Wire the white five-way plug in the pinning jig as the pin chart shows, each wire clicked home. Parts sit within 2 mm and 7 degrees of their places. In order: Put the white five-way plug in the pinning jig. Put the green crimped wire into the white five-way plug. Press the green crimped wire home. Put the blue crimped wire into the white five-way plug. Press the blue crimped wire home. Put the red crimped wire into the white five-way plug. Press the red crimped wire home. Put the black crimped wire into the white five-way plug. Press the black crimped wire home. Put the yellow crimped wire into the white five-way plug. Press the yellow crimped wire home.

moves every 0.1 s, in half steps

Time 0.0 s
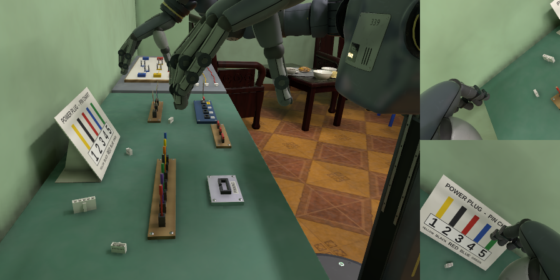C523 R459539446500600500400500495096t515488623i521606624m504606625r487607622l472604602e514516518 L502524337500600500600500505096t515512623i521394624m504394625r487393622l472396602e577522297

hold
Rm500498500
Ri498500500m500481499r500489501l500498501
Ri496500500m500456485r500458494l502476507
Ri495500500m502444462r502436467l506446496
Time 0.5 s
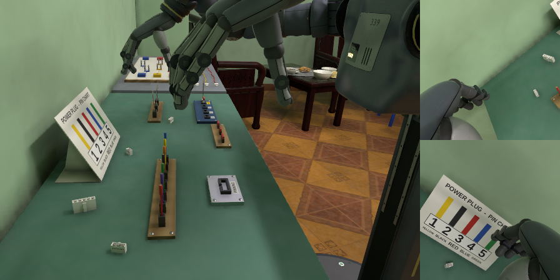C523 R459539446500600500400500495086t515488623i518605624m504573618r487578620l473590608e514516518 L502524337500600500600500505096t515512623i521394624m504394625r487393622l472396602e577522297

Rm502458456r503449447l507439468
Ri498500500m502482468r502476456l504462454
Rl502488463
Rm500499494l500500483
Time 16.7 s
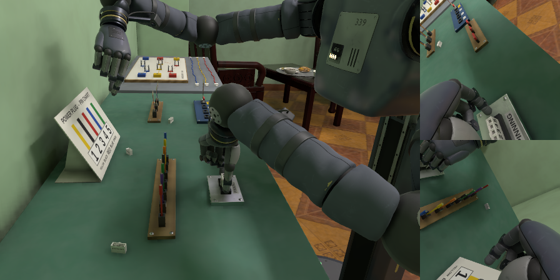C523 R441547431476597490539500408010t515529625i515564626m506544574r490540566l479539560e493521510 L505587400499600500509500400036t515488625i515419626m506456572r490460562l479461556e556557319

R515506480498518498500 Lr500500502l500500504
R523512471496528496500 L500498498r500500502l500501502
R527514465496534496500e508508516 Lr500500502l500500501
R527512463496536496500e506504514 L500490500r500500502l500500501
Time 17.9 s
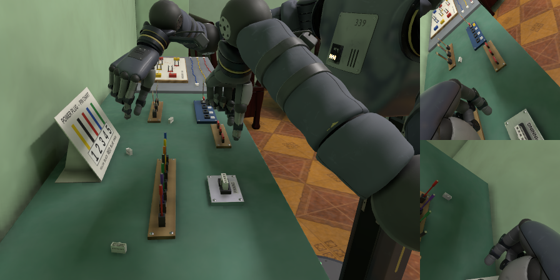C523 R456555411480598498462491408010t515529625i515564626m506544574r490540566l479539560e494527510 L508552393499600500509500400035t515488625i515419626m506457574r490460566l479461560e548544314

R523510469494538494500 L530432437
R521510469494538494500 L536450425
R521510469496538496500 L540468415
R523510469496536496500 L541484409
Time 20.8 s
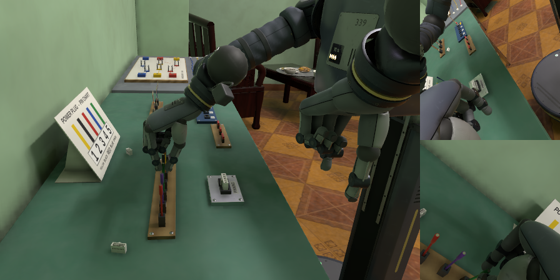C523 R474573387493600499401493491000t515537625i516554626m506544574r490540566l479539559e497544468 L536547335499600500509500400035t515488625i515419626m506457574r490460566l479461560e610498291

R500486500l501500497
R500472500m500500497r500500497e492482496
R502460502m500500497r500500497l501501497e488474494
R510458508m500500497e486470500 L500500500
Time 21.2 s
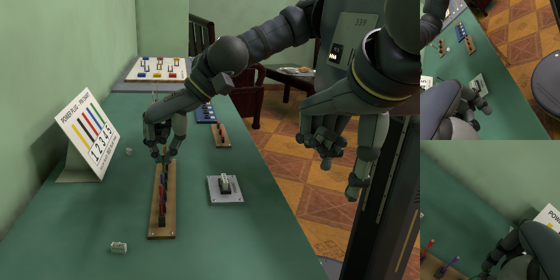C523 R474567387493600499401493491000t515538624i517554625m506544570r490540562l479539556e495541468 L535547335499600500509500400035t515488625i515419626m506457574r490460566l479461560e610498291

R520464515m500500497r500500497e482464509
R543480533498502500500m500500497r500501497l500500498e479460527
R565494550e479458539
R580502558m500500497r500501497l500500498e481456537
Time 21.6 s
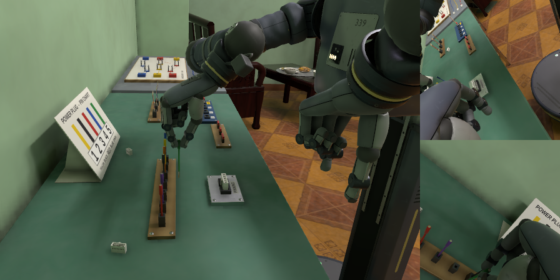C523 R483563393493600498401492492000t515538624i517554625m506544566r490541559l479540553e491533473 L535548335499600500509500400035t515488625i515419626m506457574r490460566l479461560e610498291

R586508556500500500500e483456529
R579510544e488460508
R569508528500500498500m500501498r499501499l500501499e492464492
R552506514e494468484
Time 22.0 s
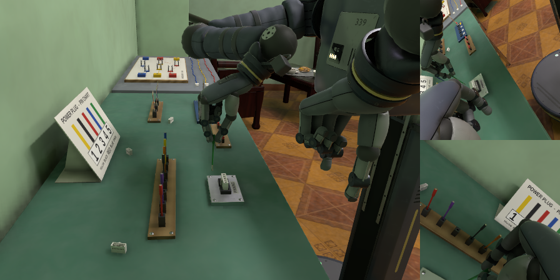C523 R501564403492600497401492492000t515538624i517554625m506544564r490541557l479540552e488524476 L535547335499600500509500400035t515488625i515419626m506457574r490460566l479461560e610498291

R536504505e495470480
R518502501r500502499l500501499e498480486
hold
hold
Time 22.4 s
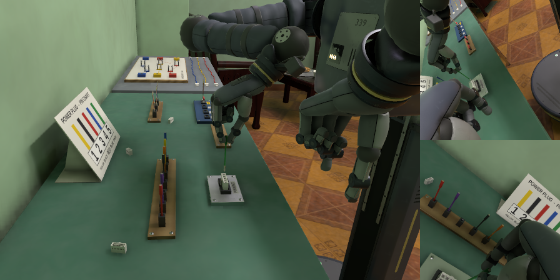C523 R505565404493600498401492492000t515538624i517554625m506545563r490543556l478542551e488520473 L536548335499600500509500400035t515488625i515419626m506457574r490460566l479461560e610498291

R500500500
hold
R500502498e500492496
R498502498502500500500e498486496
R498504498e498480494
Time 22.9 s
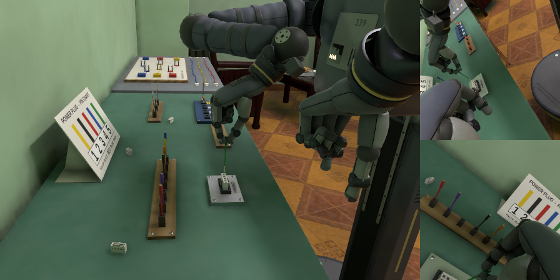C523 R505565404493600498401493492000t515538624i517554625m506545563r490543556l478542550e487518472 L535547335499600500509500400035t515488625i515419626m506457574r490460566l479461560e610498291

R500508500e498482496
R500512500e498486498
R500516500e500490496
R500518500e500492496
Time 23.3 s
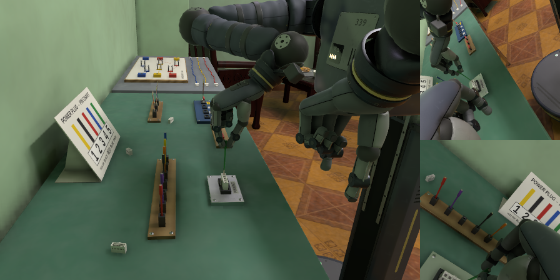C523 R505568404493600499401493492000t515538624i517554625m506545563r490543556l478542550e487515471 L535547335499600500509500400035t515488625i515419626m506457574r490460566l479461560e610498291

R500518500e500492496
R500512502e500494498
hold
hold
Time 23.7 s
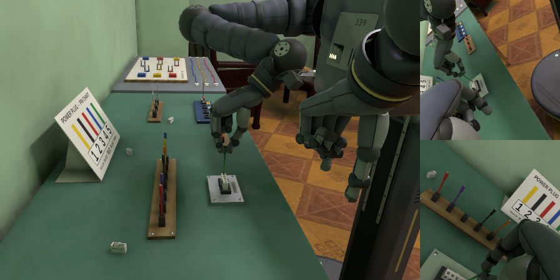C523 R505570404493600499401493492000t515538624i517554625m506545563r490543556l478542550e487514471 L535548335499600500509500400035t515488625i515419626m506457574r490460566l479461560e610498291

hold
R500500500t501504499i500496499
Rt500499500i500499500
Rt500498500i500501500e500494498
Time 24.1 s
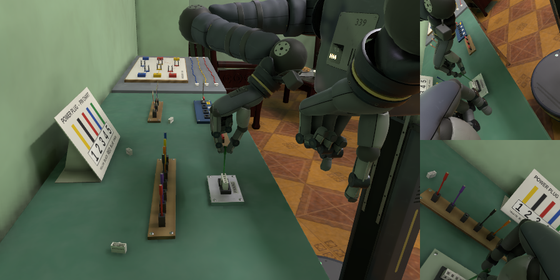C523 R505570404493600499401493492000t515537624i517555626m506545563r490543556l478542550e487514471 L535547335499600500509500400035t515488625i515419626m506457574r490460566l479461560e610498291

R500494500t500497500i500502500e500480494
R500482500t500497500i500504500e498466496
R502472500t500495500i499507500m500500502r500499502l500499501e498466498
R502474500502500500500m500500504r500496504l501498505e498466496
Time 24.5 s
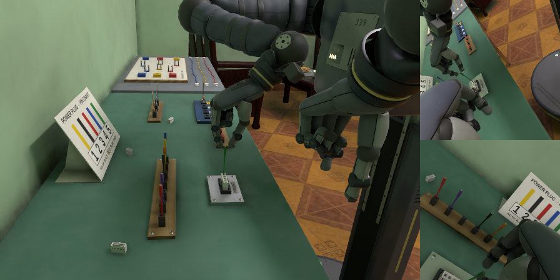C523 R505566404493600499401493492005t515532624i516560626m506545564r490543557l478541551e487508470 L535548335499600500509500400035t515488625i515419626m506457574r490460566l479461560e610498291

R500480500m500499504r500499505l500499504e500470496
Ri499502500m500499507r500499503l501498504e500480498
Rm500500504r500501504l501499504
R500500502m500501504r500500504l501499504
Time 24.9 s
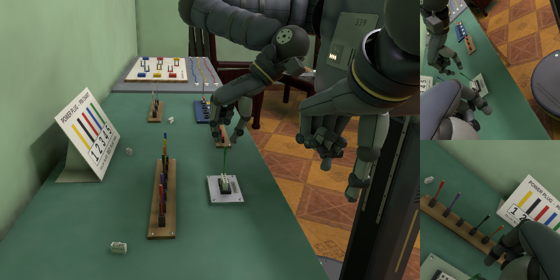C523 R505564404493600499401493492008t515531624i515563626m506544570r490541562l479539557e487503470 L535548335499600500509500400035t515488625i515419626m506457574r490460566l479461560e610498291

Rm500500502l500500503
Rm500500502r500500502l500500502
Rm500500502
R490498498m500500502r500499501
R474498497r500499501
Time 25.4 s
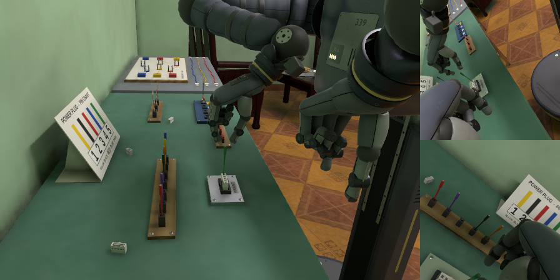C523 R504564404493600500401493492008t515531624i515563626m506544573r490541565l478539559e487503470 L536547335499600500509500400035t515488625i515419626m506457574r490460566l479461560e610498291

R474500497
R488504498
R498510500
R500514502
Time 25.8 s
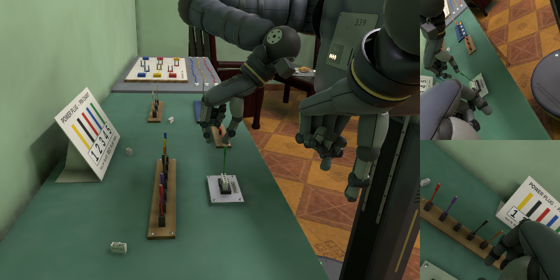C523 R501565403493600500401493492008t515531624i515563626m506544574r490540566l479539559e486504472 L535547335499600500509500400035t515488625i515419626m506457574r490460566l479461560e610498291

R502516502
R506516504
R506516504
R502516502t500496501
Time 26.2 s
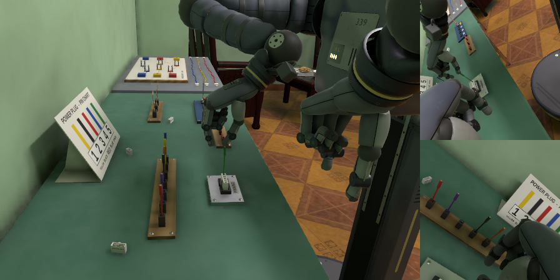C523 R502567403493600499401493492004t515535623i515563626m506544574r490540566l479539559e486505472 L536547335499600500509500400035t515488625i515419626m506457574r490460566l479461560e610498291

R496510500
R492502500t499493502
R492494500t500492503
R496488500t500494502
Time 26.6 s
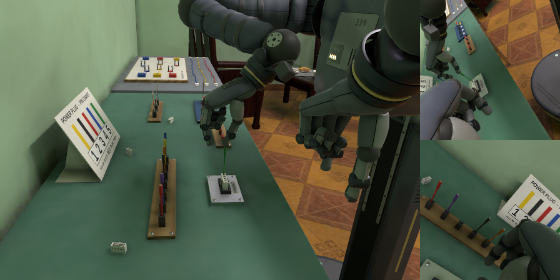C523 R501566403493600499401493492007t515531624i515563626m506544574r490540566l479539559e486505472 L536548335499600500509500400035t515488625i515419626m506457574r490460566l479461560e610498291

R500486500
Rt500502499
Rt500503499
Rt500503499
hold
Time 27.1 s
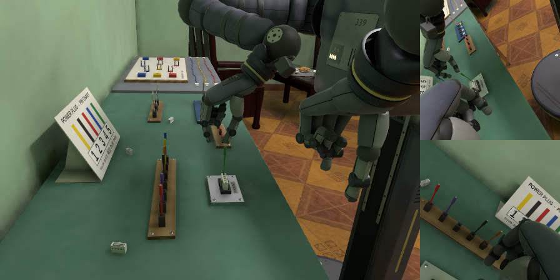C523 R501564403493600499401493492009t515530625i515563626m506544574r490540566l479539559e486504472 L535547335499600500509500400035t515488625i515419626m506457574r490460566l479461560e610498291

R492500506t500499500i500502500
R482498515
R467498527
R447498542e500484564
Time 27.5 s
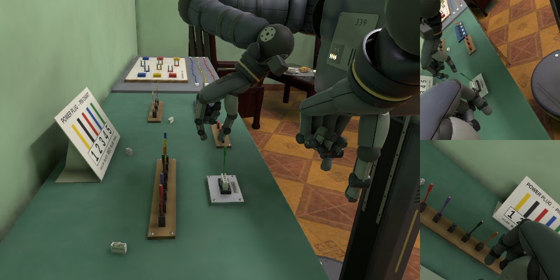C523 R498564405493600499401493492010t515529625i515564626m506544574r490540566l479539559e486503478 L536547335499600500509500400035t515488625i515419626m506457574r490460566l479461560e610498291

R435500552e502484582
R428500556e507488592
R428502556e512492586
R430502554e514494582
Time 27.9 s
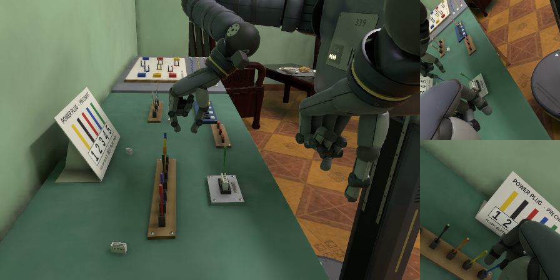C523 R481565418493600499401493492011t515529625i515565626m506544574r490540566l479539559e487500496 L535548335499600500509500400035t515488625i515419626m506457574r490460566l479461560e610498291

R439510546e514502564 Le500500500
R455522535e511510542 L500500500
R473528523e507514526
R488524508
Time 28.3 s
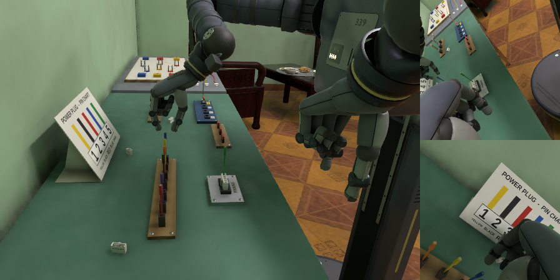C523 R471568426493600499401493492011t515529625i515565626m506544574r490540566l479539559e490502507 L535547335499600500509500400035t515488625i515419626m506457574r490460566l479461560e610498291

R500518500
R502510498
R500502500
hold
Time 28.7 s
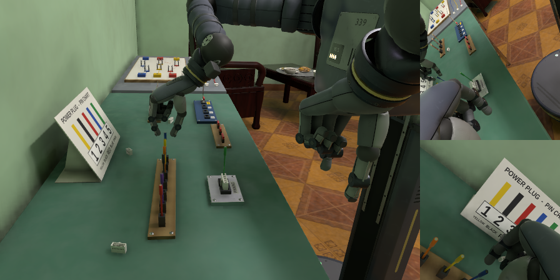C523 R471571426493600499401493492011t515529625i515565626m506544574r490540566l479539559e490503506 L535547335499600500509500400035t515488625i515419626m506457574r490460566l479461560e610498291

hold
R500508502t500506500i500494500
R500514502
R500510502t500506500i501494500
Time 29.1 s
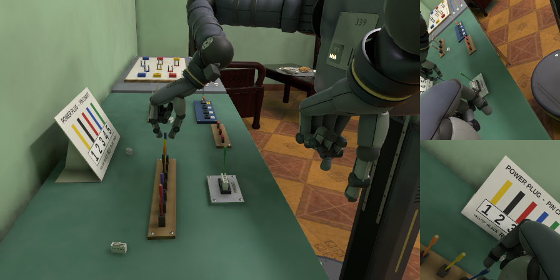C523 R471573426493600499401493492004t515533625i515560626m506544574r490540566l479539559e490504506 L535547335499600500509500400035t515488625i515419626m506457574r490460566l479461560e610498291

Rt500505500i501493500
Rt500505500i501494500
Rt500505500i501493500
Rt500501499i500496499
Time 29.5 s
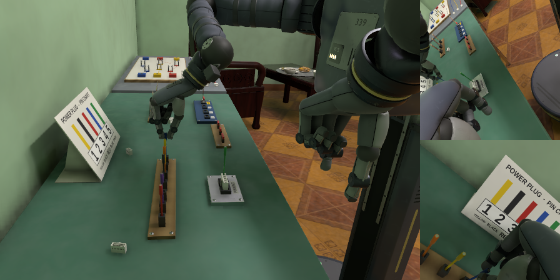C523 R471573426493600499401493492000t515537625i516555627m506544574r490540566l479539559e490504507 L535547335499600500509500400035t515488625i515419626m506457574r490460566l479461560e610498291

Rt501505498i501493497m500500499l500500499
R500496500t501510496i501491496m500500497r500500497l501500497
R500488500t501513496i501494498
R500472500t501511497i501495498m500500497r500500497
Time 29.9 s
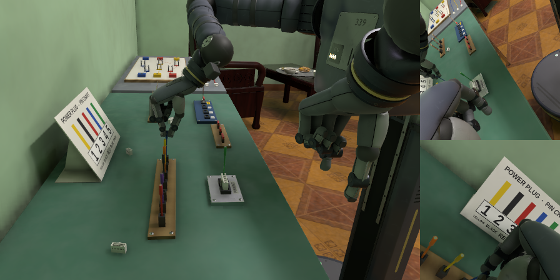C523 R471571426493600499401493492000t515535625i517551625m506544571r490540563l479539557e490504507 L535547335499600500509500400035t515488625i515419626m506457574r490460566l479461560e610498291

R502460500i501496498m500500497r500500497l501501497
R508458494i501496498m500500497e500470500
R518464485
R535478465t502508498i500498499m500500497r500500497l500500498
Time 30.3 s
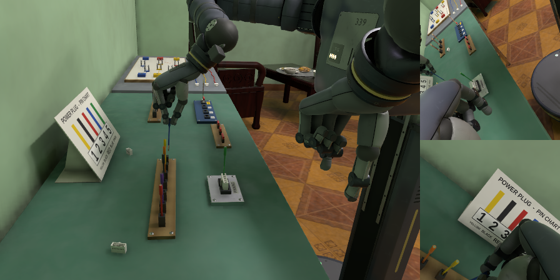C523 R474563424493600499401493492000t514535625i517551625m506544568r490540560l479540554e490499506 L535547335499600500509500400035t515488625i515419626m506457574r490460566l479461560e610498291

R552492446498500500500t502507498i500499499m500500497r500501498l500501499
R564502434i500500499m500500499
R570506430r499501501l500500501e485506402
R574506432m500500502
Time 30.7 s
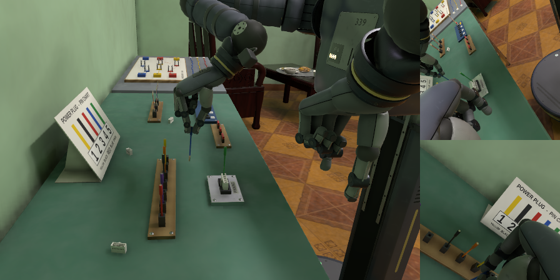C523 R488563410493600498401492492000t515535625i517551626m506544567r490541559l479540554e486500488 L535547335499600500509500400035t515488625i515419626m506457574r490460566l479461560e610498291

R574506438498498500500
R569506456
R561506478
R548506493e503506464
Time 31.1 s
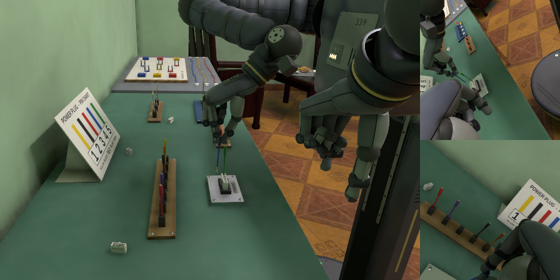C523 R503564401492600497401492491000t515535625i517551626m506544568r490541560l479540554e486503471 L535547335499600500509500400035t515488625i515419626m506457574r490460566l479461560e610498291

R532504501
R514502502
hold
R500500500
hold
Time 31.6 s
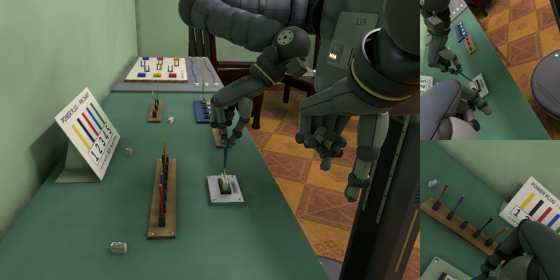C523 R505565402493600497401492491000t515535625i517551626m506544568r490541560l479540554e487504468 L535547335499600500509500400035t515488625i515419626m506457574r490460566l479461560e610498291

hold
R496500500500500494500
R490502502500500490500
R492506502
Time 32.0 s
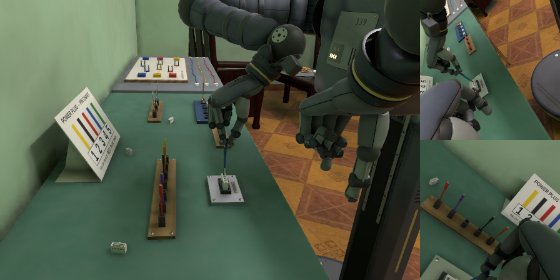C523 R504565402497600497400497491000t515535625i517551626m506544568r490541560l479540554e487504471 L535547335499600500509500400035t515488625i515419626m506457574r490460566l479461560e610498291

R498510502
R500514500
R500516500
R500518500
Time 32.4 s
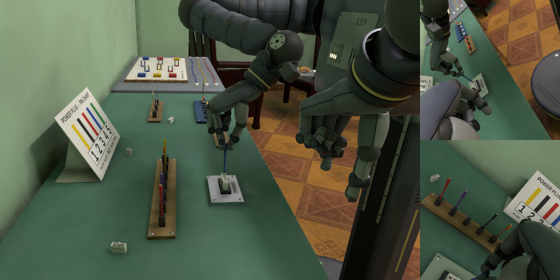C523 R504568402497600497400497491000t515535625i517551626m506544568r490541560l479540554e487506471 L535547335499600500509500400035t515488625i515419626m506457574r490460566l479461560e610498291

R500518500
R500512500
hold
hold
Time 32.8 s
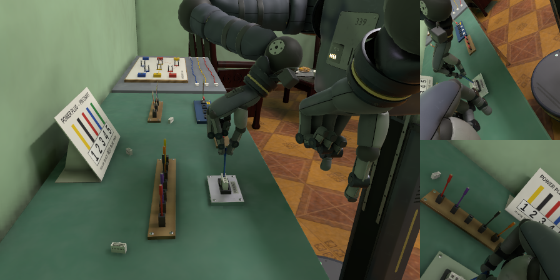C523 R504571402497600497400497491000t515535625i517551626m506544568r490541560l479540554e487508471 L535547335499600500509500400035t515488625i515419626m506457574r490460566l479461560e610498291

hold
Rt501504499
R500500500t500501500i500501500
R500498500t500499500i500502501
R500494500t500497500i499503501
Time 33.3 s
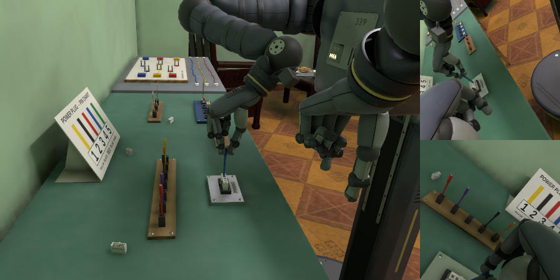C523 R504570402497600497400497491000t515533625i517552626m506544568r490541560l479540554e487508471 L535547335499600500509500400035t515488625i515419626m506457574r490460566l479461560e610498291

R502482500t500497499i499505501
R504474502502500504500t500493499i498512500m500500502r500500502l500500501
R504474502502500506500m500499504l500499502e504476486
R506480500502502506500t500499500i499508499m500499505l500499504e502480486
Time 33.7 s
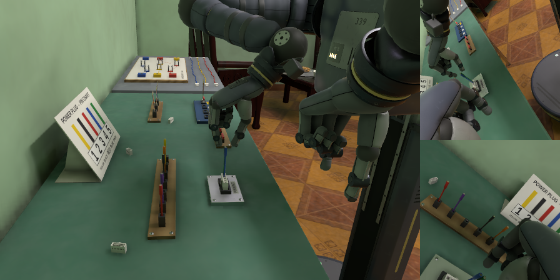C523 R505566402495600498401495491009t515528624i515560626m507544570r490541561l478540555e487504469 L535547335499600500509500400035t515488625i515419626m506457574r490460566l479461560e610498291

R504490500502502504500m500500502r500500502l501499504
R502498500502500502500t500503500m500500502r500500502
Rr500500502
Rr500500502
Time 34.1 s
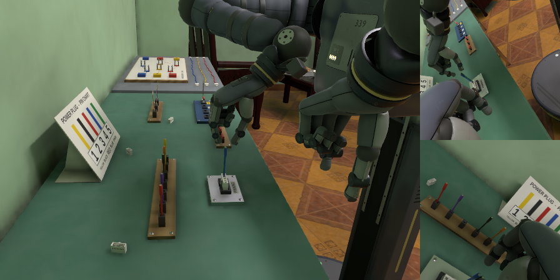C523 R505564402493600499401493492009t515530624i515563626m507543573r490541564l479539559e487503468 L535547335499600500509500400035t515488625i515419626m506457574r490460566l479461560e610499291

R496500500m500500501
R482498499
R470498497r500499501
R476502499
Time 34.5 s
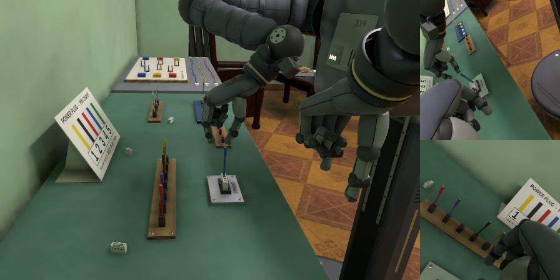C523 R501564401493600500401493492009t515530624i515564626m507543574r490540565l479539559e487503470 L535547335499600500509500400035t515488625i515419626m506457574r490460566l479461560e610499291

R492508500
R500512500
R502514500
R504516502
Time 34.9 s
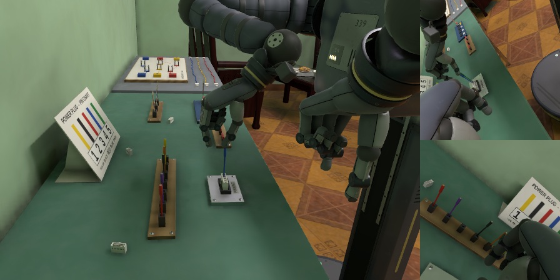C523 R501566401492600499401492492007t515532624i515564626m507543574r490540566l479539559e487504470 L536547335499600500509500400035t515488625i515419626m506457574r490460566l479461560e610499291

R506518504
R504518504t500497501
hold
R496508502t500494502
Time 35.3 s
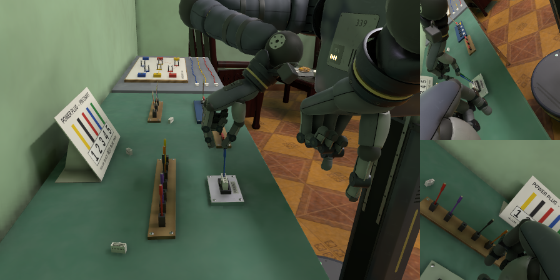C523 R502567401493600499401493492003t515535623i515564626m507543574r490540566l479539559e487505470 L536547335499600500509500400035t515488625i515419626m506457574r490460566l479461560e610499291

R492500500t500492503
R492492500
R498486500t500494502
Rt500499500
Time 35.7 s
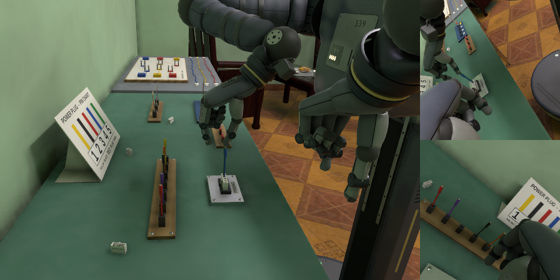C523 R501565401493600499401493492012t515527626i515564626m507543574r490540566l479539559e487504470 L535547335499600500509500400035t515488625i515419626m506457574r490460566l479461560e610499291

R502496500t500502499
Rt500503499
Rt500503499
R498500498t500499500i500502500
R490496488
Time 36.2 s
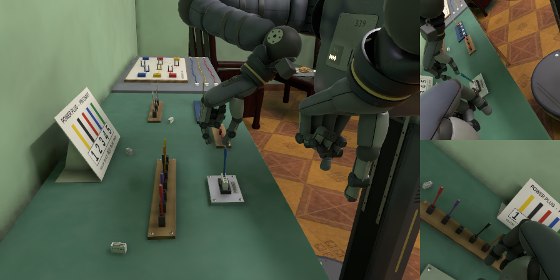C523 R500565401493600499401493492010t515529625i515564626m507543574r490540566l479539559e487504470 L535547335499600500509500400035t515488625i515419626m506457574r490460566l479461560e610499291

R479494473e502490488
R465496451e503490476
R452498433e507496462
R444498422e509502456
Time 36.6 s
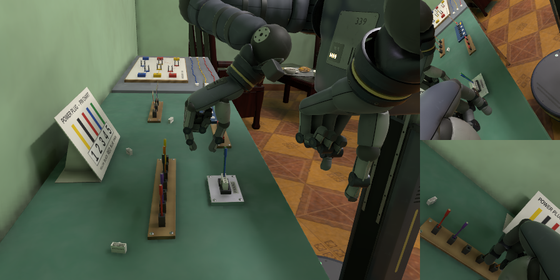C523 R492564389493600500401493492011t515528625i515565626m507543574r490540566l479539559e488502465 L535547335499600500509500400035t515488625i515419626m506457574r490460566l479461560e610498291

R442500418e511504454
R442502418e513522452
R444506422e517550450
R454516435e517566459
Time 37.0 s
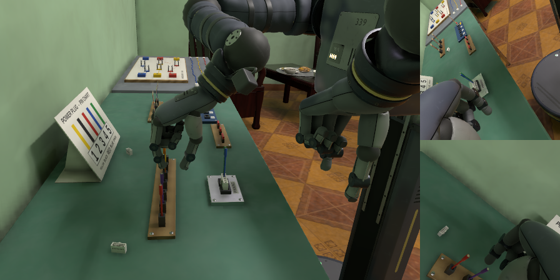C523 R479565371493600500401493492011t515528625i515565626m507543574r490540566l479539559e491508454 L535547335499600500509500400035t515488625i515419626m506457574r490460566l479461560e610498291

R467526455e517564469
R481532477e512546484
R494528492
R500516500
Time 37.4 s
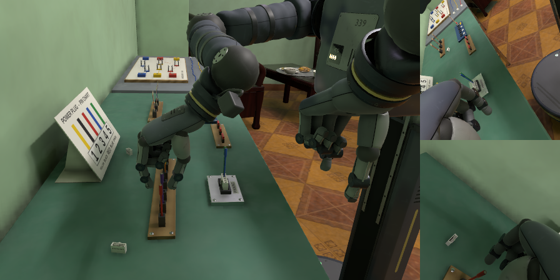C523 R476571366493600500401493492011t515528625i515565626m507543574r490540566l479539559e493517449 L535547335499600500509500400035t515488625i515419626m506457574r490460566l479461560e610499291

hold
hold
hold
R500508502t500507500i500494500
R500516504e502520504
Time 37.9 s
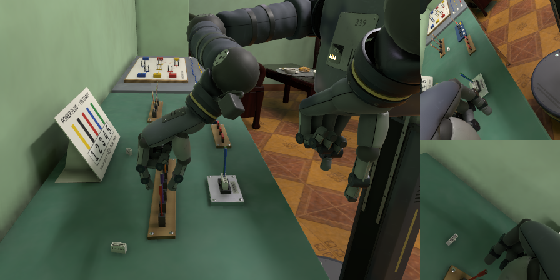C523 R476572367493600499401493492010t515529625i515564626m507543574r490540566l479539559e493518449 L535547335499600500509500400035t515488625i515419626m506457574r490460566l479461560e610498291

Rt500507500i501494500e502520504
Rt500506500i501493500
R500500500t500506500i501494500
Rt500506499i501493499
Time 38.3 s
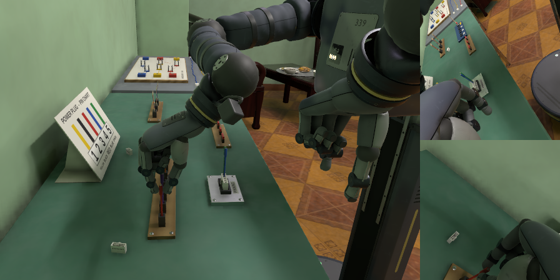C523 R476573367493600499401493492000t515537625i516556626m507543574r490540566l479539559e494521450 L535547335499600500509500400035t515488625i515419626m506457574r490460566l479461560e610498291

Rt500503499i500496499
Rt501507497i501492497m500500498r500500499l500500499
R500494500t501510496i502490496m500500497r500500497l501500497
R500486500m500500497
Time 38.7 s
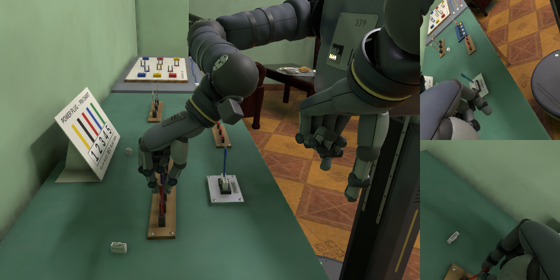C523 R476573367493600499401493492000t515538624i516555626m507544573r490540565l479539558e494520450 L535547335499600500509500400035t515488625i515419626m506457574r490460566l479461560e610498291

R500472500m500500497r500500497
R502460502m500500497r500500497l501500497
R506458510t500506498i500493498m500500497
R513464522t500505499i500495499m500500497r500501497l500501498
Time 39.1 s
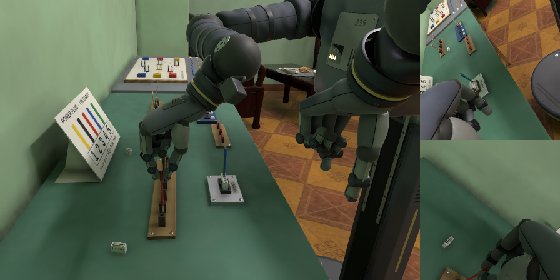C523 R477565368493600499401493492000t515539624i517555626m507544569r490540561l479539555e493517450 L535547335499600500509500400035t515488625i515419626m506457574r490460566l479461560e610498291

R527478545498500500500r500501499e485488536
R544492567t501505499i501494498r500502499
R552502581r500501500
R556508584e486508560
